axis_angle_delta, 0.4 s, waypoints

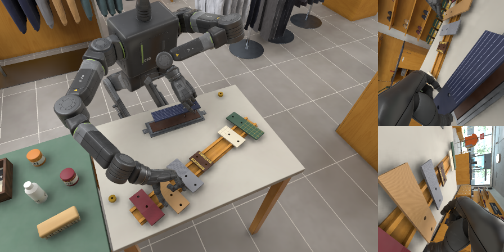R 695 -328 52, 64 5 -77, -8 100 0, 45, tips 15 6 125, 15 88 126, 6 44 75, -10 41 66, -22 40 59. L 411 -35 80, 11 39 -91, -96 29 0, 34, tips 15 -12 124, 15 -77 125, 7 -45 63, -10 -43 56, -22 -42 51. Base. Camera 1026 -527 872, -50 40 -76, 63 78 0

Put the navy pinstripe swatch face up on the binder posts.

right position: 0.0 0.0 0.0; thumb: 0.0 0.0 0.0; index: 0.0 0.0 0.0; middle: 0.0 0.0 0.0; ring: 0.0 0.0 0.0; little: 0.0 0.0 0.0
left position: 0.1 0.2 -0.7; rotation: -1.00 -0.02 -0.07 0.1; gripper: 1.9; thumb: 0.1 -2.3 -0.4; index: 0.3 2.2 -0.5; middle: 0.0 0.1 0.0; ring: 0.0 0.1 0.0; little: 0.1 0.1 0.0
base: 0.0 0.0 0.0
